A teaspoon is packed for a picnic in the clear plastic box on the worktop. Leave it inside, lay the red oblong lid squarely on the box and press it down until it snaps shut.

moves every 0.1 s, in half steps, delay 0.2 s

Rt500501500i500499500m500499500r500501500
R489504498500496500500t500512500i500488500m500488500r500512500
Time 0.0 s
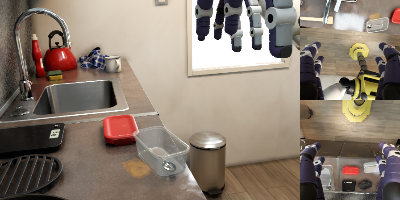C518 R557532485500600500524500403201t529383735i529616735m471616735r471384735e590467596 L540514374500600500475500597202t529617735i529383734m471383734r471617734e637460313

R472510495500492500500
R447518490498484501500t500510499i500489499m500489499r500511499
R426524487498474501500t500506499i500490499m500490499r500510499
R418528486497466502500t500505500i500489500m500489500r500511500
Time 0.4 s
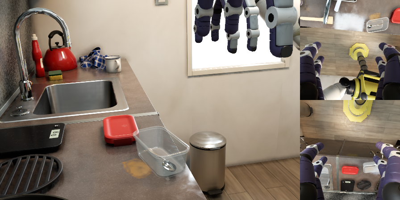C518 R551534484500600500531500405182t529396735i529604735m471604735r471396735e586469595 L540514374500600500476500597202t529617735i529383734m471383734r471617734e637460313

R419530485497464502500t500506500i500488500m500488500r500512500
R425526486498462504500t500508500i500488500m500488500r500512500
R431524487496464505500t500508500i500488500m500488500r500512500
R432522486497464507500t500508500i500488500m500488500r500512500
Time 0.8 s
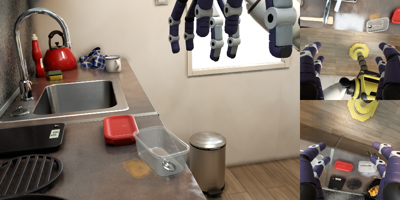C518 R534539481501600498555498416159t529404734i529589734m471589734r471411734e576479590 L540514374500600500476500597202t529617735i529383734m471383734r471617734e637460313

R434522489497464507500t500508500i500489500m500489500r500511500
R436522488496462505500t500509500i500495500m500495500r500505500
R439522488496462505500t500510500i500496500m500496500r500504500
R437522489496464505500t500510500
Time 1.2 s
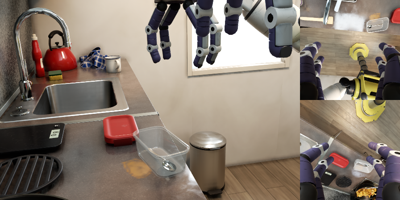C518 R521544478500600495576497435135t529415734i529576734m471576734r471424734e569487586 L540514374500600500476500597202t529617735i529383734m471383734r471617734e637460313

R439520488497464507500t500501500i500494500m500494500r500506500
R439520488497464507500t500507500i500482499m500482499r500518499
R437522489497462507500t500502500i500495500m500495500r500505500
R437524489496464505500t500503500i500505500m500505500r500495500
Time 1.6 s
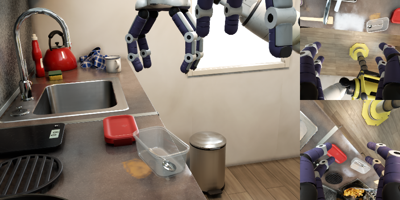C518 R508548476501600493591496459120t529423734i529569734m471569734r471431734e563495581 L541514374500600500476500597202t529617735i529383734m471383734r471617734e637460313

R435526486496464505500
R433530487497464507500
R432536486497462507500
R429544488497464507500
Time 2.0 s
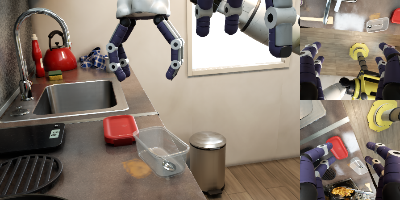C518 R494554473502600491599497486121t529426734i529573734m471573734r471427734e558503573 L540514374500600500476500597202t529617735i529383734m471383734r471617734e637460313

R426554487497464507500
R433568487499470506500
R446578488499480506500
R466570492500490507500
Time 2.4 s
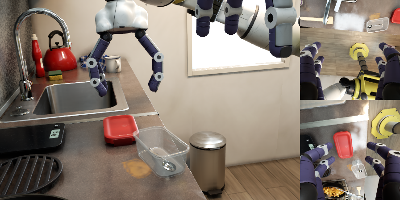C518 R479565471504599489599497513122t529426734i529573734m471573734r471427734e554512563 L541514374500600500476500597202t529617735i529383734m471383734r471617734e637460313

R483552497
R494528499
hold
hold
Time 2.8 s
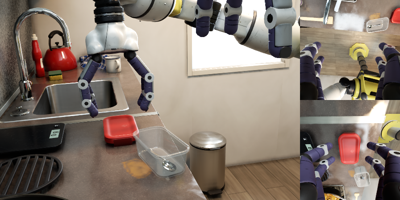C518 R475577470503599489598499518122t529426734i529573734m471573734r471427734e552518562 L540514374500600500476500597202t529617735i529383734m471383734r471617734e637460313

hold
R502502499
R501516497
R499532496t500505500i500495500m500495500r500505500
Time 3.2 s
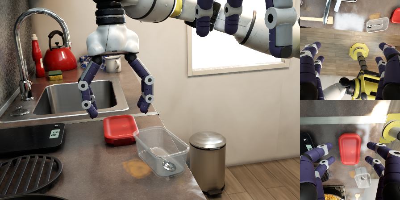C518 R474577470502599489598500517122t529426734i529573734m471573734r471427734e552518563 L540514374500600500476500597202t529617735i529383734m471383734r471617734e637460313

R498546494
R500548493t500505500
R501540494t500505500i500493500m500493500r500507500
R501528497t500501500i500499500m500499500r500501500
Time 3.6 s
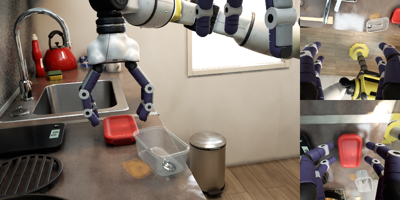C518 R474585468502599489598500517113t529430734i529569734m471569734r471431734e550522564 L540514374500600500476500597202t529617735i529383734m471383734r471617734e637460313

hold
R500504500t500499500
hold
R502500499t500505500i500495500m500495500r500505500
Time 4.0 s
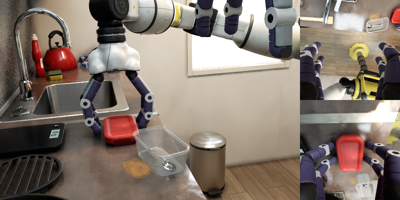C518 R474589468502599489598500517109t529432734i529567734m471567734r471433734e550524565 L540514374500600500476500597202t529617735i529383734m471383734r471617734e637460313

hold
Rt500505500i500495500m500495500r500505500
Rt500505500i500495500m500495500r500505500
Rt500505500i500495500m500495500r500505500
Rt500505500i500495500m500495500r500505500
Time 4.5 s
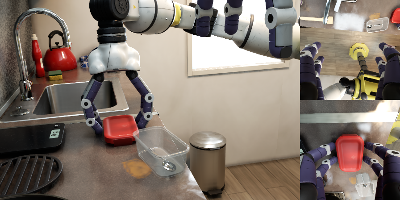C518 R475589468502599489598500517099t529437734i529563734m471563734r471437734e550524565 L541514374500600500476500597202t529617735i529383734m471383734r471617734e637460313

Rt500501500i500499500m500499500r500501500
Rt500508499i500488499m500488499r500512499
Rt500516497i500476496m500476496r500524496
Rt500522496i500468494m500468494r500532494
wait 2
R500496500 L500496500
R500486500e502486499 L500488500e505484504
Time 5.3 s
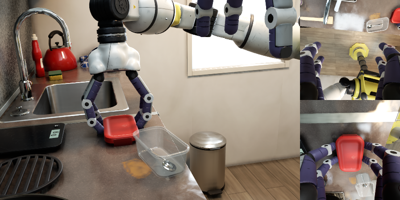C518 R475589468502599489598500517091t529442734i529558734m471558734r471442734e550524565 L540514374500600500476500597202t529617735i529383734m471383734r471617734e637460313

R500472500e502474499 L500474500e506466505
R500458500e502462499 L501460502e506452505
R500450500e501458497 L502450499e507448507
R500448500e501458497 L500446500e506448508
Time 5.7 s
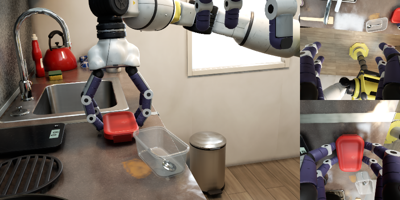C518 R475583468502599489598500517091t529442734i529558734m471558734r471442734e550519565 L541509374500600500476500597202t529617735i529383734m471383734r471617734e638454314

R500450500e501458497 L500448500e504450507
R500454500e501458497 L500454500e503452505
R500458500e502460499 L500458500e502454503
R500460500e500462500 L500460500e502456503
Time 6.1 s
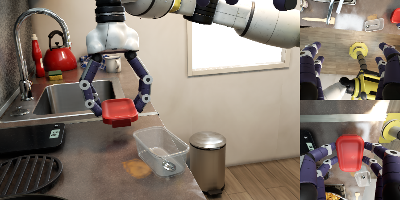C518 R475572468502599489598500517091t529442734i529558734m471558734r471442734e550510564 L541498374500600500476500597202t529617735i529383734m471383734r471617734e639443316

R500458500e500460500 L498458501e502456503
R500458500e500462500 L500458500e501456502
R500458500e500460500 L500458500e501456502
R498458501e500460500 L500458500e503456501
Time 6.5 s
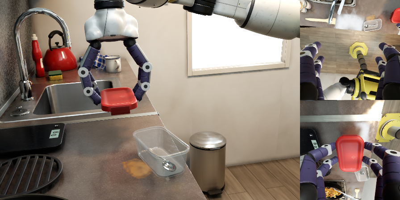C518 R475564468502599489598500517091t529442734i529558734m471558734r471442734e550502564 L541489374500600500476500597202t529617735i529383734m471383734r471617734e639434316

R500458500e500462500 L500460500e501456502
R500460500e500462500 L500460500e503456501
R500464500e498462501 L500464500e503456501
R500474500e498470504 L500474500e503462498
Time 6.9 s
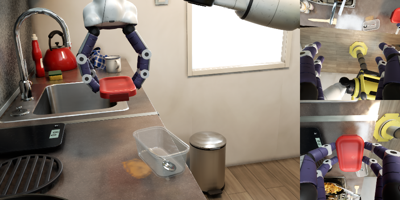C518 R474555468502599489598500517091t529442734i529558734m471558734r471442734e550493564 L540480374500600500476500597202t529617735i529383734m471383734r471617734e640425317

R500486500 L500486500e502476499
hold
hold
hold
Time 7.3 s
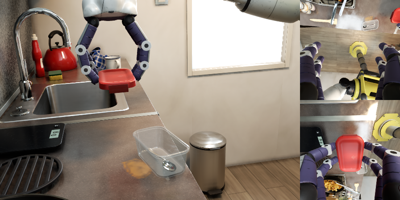C518 R475551468502599489598500517091t529442734i529558734m471558734r471442734e550489564 L541477374500600500476500597202t529617735i529383734m471383734r471617734e640419316

hold
R509504489497496499500
R516512474494492499500
R527522458491488497500
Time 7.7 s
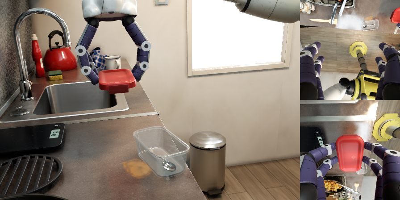C518 R475552467502599488598500518091t529442734i529558734m471558734r471442734e550490564 L541477374500600500476500597202t529617735i529383734m471383734r471617734e640419317

R533526446489484495500
R540532434487482495500
R544536429484480494500
R539532437485482496500
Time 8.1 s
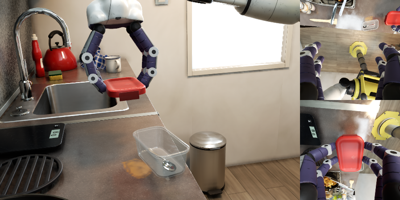C518 R482557456506598482596499529091t529442734i529558734m471558734r471442734e548495563 L541477374500600500476500597202t529617735i529383734m471383734r471617734e640419317

R535526445488484496500
R525518459491490497500
R517512472493494497500
R508506487496496498500
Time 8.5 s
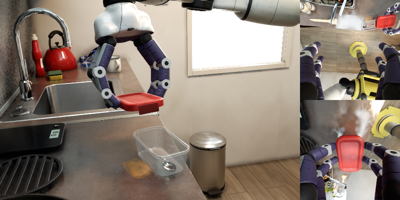C518 R489563444511596475592500540091t529442734i529558734m471558734r471442734e548501560 L541477374500600500476500597202t529617735i529383734m471383734r471617734e640419317

hold
hold
hold
R508502490496500498500
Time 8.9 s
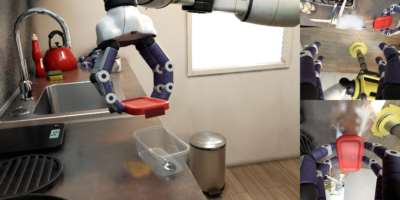C518 R491564442512596474591500542091t529442734i529558734m471558734r471442734e547502559 L541477374500600500476500597202t529617735i529383734m471383734r471617734e640419316

R515504475493500497500
R525508459489502495500
R530510448487502495500
R531516450487500495500
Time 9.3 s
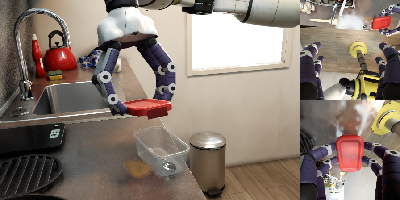C518 R494564437514594469591500541091t529442734i529558734m471558734r471442734e547505559 L541477374500600500476500597202t529617735i529383734m471383734r471617734e640419317

R527516458488500496500
R518522473491500497500
R507526488
R501526497
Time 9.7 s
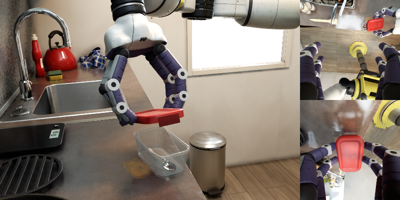C518 R499568428517591463591500541091t529442734i529558734m471558734r471442734e546510558 L541477374500600500476500597202t529617735i529383734m471383734r471617734e640419317

R501518494
R504510492
R507504488
R507502488503500501500
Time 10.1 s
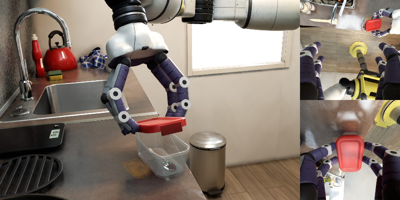C518 R500572426517591462591500541091t529442734i529558734m471558734r471442734e546513558 L541477374500600500476500597202t529617735i529383734m471383734r471617734e640419317

R505502487504500502500
R505504487512500507500
R505510487518500509500
R507512486524500510500
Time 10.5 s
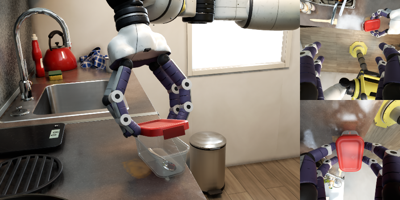C518 R501573424516592465591500541091t529442734i529558734m471558734r471442734e547511554 L540477374500600500476500597202t529617735i529383734m471383734r471617734e640419317

R507512486525500512500
R507514488525500512500
R504512492520500511500
R501512494516500509500
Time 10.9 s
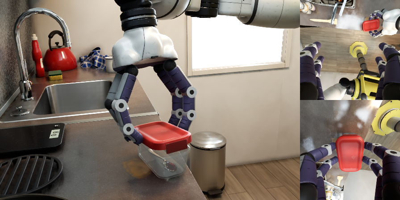C518 R502576422509598481591499541091t529442734i529558734m471558734r471442734e549504542 L541477374500600500476500597202t529617735i529383734m471383734r471617734e640419317

R501512497512500507500
hold
hold
hold
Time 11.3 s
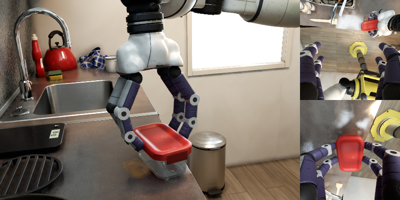C518 R502578421505599490591500541091t529442734i529558734m471558734r471442734e551502535 L541477374500600500476500597202t529617735i529383734m471383734r471617734e640419317

hold
R500508500
R500516500
R500520500
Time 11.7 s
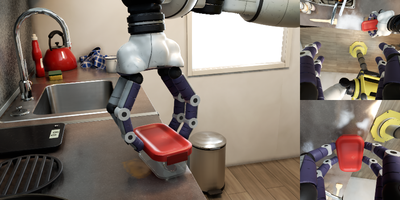C518 R502579422505599489591500541091t529442734i529559734m471559734r471442734e551502536 L541477374500600500476500597202t529617735i529383734m471383734r471617734e640419316

R500528500
R500532500
R500534500
R500534500
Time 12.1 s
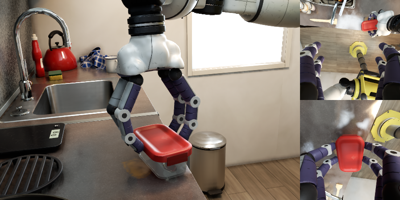C518 R502579422504599489591501541091t529442734i529558734m471558734r471442734e551503536 L541477374500600500476500597202t529617735i529383734m471383734r471617734e640419316

hold
R500534500
hold
R500532500
R500518500
R500504500
R500496500
R500488500
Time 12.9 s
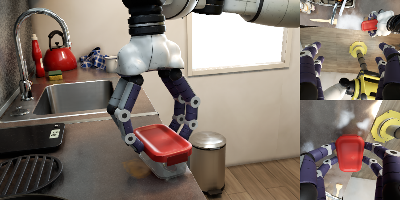C518 R502579422504599490591500541091t529442734i529558734m471558734r471442734e551502535 L541477374500600500476500597202t529617735i529383734m471383734r471617734e640419316

R500488500
hold
hold
hold
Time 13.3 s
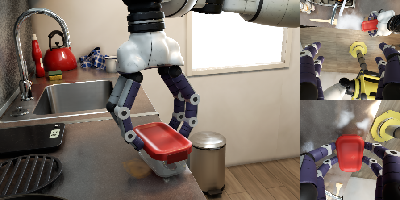C518 R502577422505599490591500541091t529442734i529558734m471558734r471442734e551502535 L541477374500600500476500597202t529617735i529383734m471383734r471617734e640419317

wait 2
R500504500
R500508500
R500510500
Rt500515497i500477496m500477496r500523496
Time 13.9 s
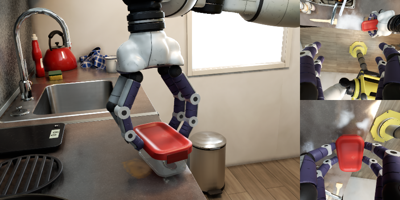C518 R502578422505599490591500541091t529442734i529558734m471558734r471442734e551502535 L541477374500600500476500597202t529617735i529383734m471383734r471617734e640419317

R500502500t500505499i500492499m500492499r500508499
Rt500499500i500501500m500501500r500499500
Rt500497500i500503500m500503500r500497500
Rt500495500i500505500m500505500r500496500
Rt500494500i500506500m500506500r500494500
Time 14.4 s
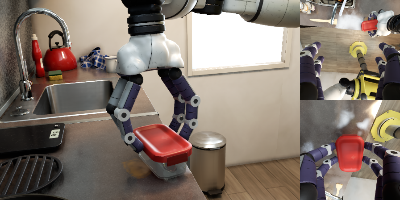C518 R502579421505599489591500541095t529439734i529561734m471561734r471439734e551502535 L541477374500600500476500597202t529617735i529383734m471383734r471617734e640419317

hold
Rt500498500i500502500m500502500r500497500
R501498502t500495500i500505500m500505500r500494500
R498484504t500489500i500511500m500511500r500489500
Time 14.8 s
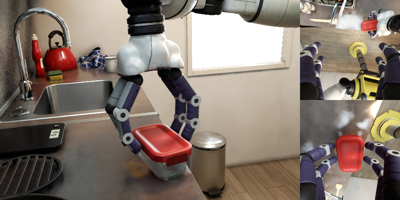C518 R502579421505599489591500541106t529434734i529566734m471566734r471434734e551503535 L541477374500600500476500597202t529617735i529383734m471383734r471617734e640419317

R496466508
R492444517
R489430527t500496500i500504500m500504500r500496500
R481418540t500490500i500511500m500511500r500489500
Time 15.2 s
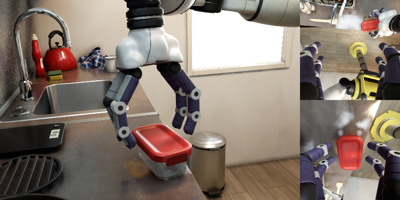C518 R501573423505599489591500541126t529424734i529576734m471576734r471424734e551499537 L541477374500600500476500597202t529617735i529383734m471383734r471617734e640419317

R478420549
R476428550i500507500m500507500r500493500
R480440542
R485456532
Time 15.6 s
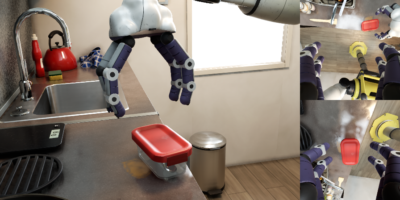C518 R497556433504599489591501541146t529414734i529586734m471586734r471414734e552491543 L541477374500600500476500597202t529617735i529383734m471383734r471617734e640419316

R490472521
R497488509
hold
hold
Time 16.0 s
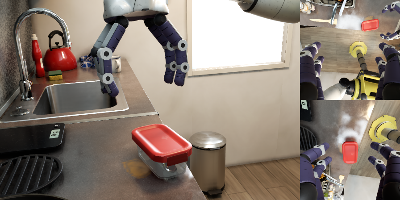C518 R495549438505599489591500541146t529414734i529586734m471586734r471414734e552488545 L541477374500600500476500597202t529617735i529383734m471383734r471617734e640419316

hold
hold
hold
hold
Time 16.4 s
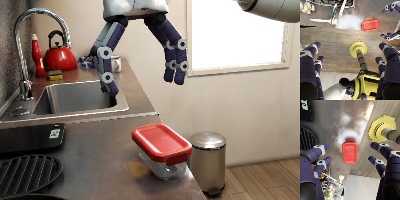C518 R495549438505599489591500541146t529414734i529586734m471586734r471414734e552488545 L541477374500600500476500597202t529617735i529383734m471383734r471617734e640419317

hold
hold
hold
hold
